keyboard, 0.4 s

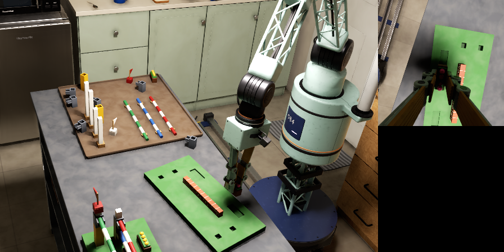R 236 1016 1134, -6 99 -10, -80 -11 -59, 23. Base. Camera 1122, 5 58 82, 100 -9 0

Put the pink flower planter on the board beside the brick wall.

> d13 f24 s33 k1 x13
